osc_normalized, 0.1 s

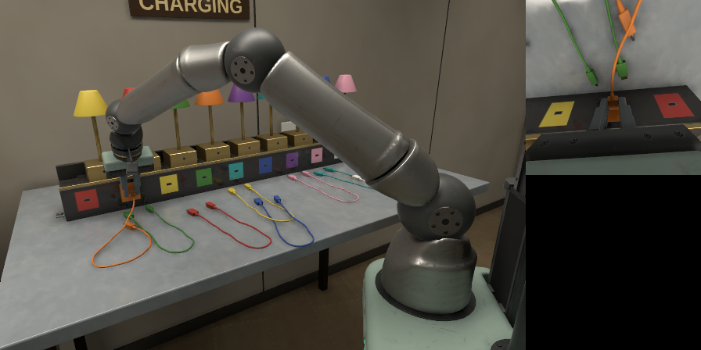R 730 -148 60, 28 -29 -91, 72 70 0, 17. Base. Camera 178 584 377, 24 -92 -32, -97 -25 -3

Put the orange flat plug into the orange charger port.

[0.004, 0.000, 0.001, 0.000, 0.000, 0.000, 1.00, 0.000, 0.000, 0.000]
